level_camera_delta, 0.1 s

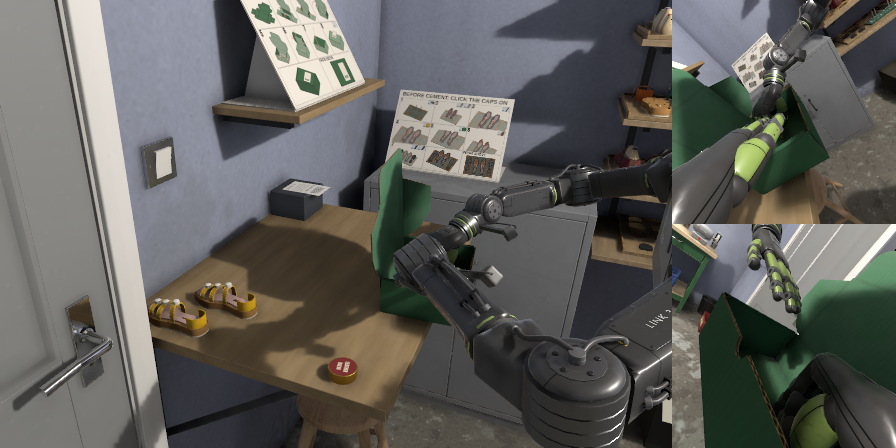R 202 582 996, -36 90 -24, -76 -43 -49, 0, tips 21 44 80, 17 49 125, 6 44 74, -10 41 66, -22 39 60. L 177 524 811, 5 97 22, -23 23 -95, 30, tips 55 -104 75, 27 -143 97, 5 -153 102, -18 -145 98, -40 -123 85. Base. Camera 1515, 1 41 91, 100 -1 0

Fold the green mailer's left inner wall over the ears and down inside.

R507522502502500495500t501500501i505477488m500500500r500500501l500500501 L500501501500500500499i500500500m500500501r500500500 B500500500
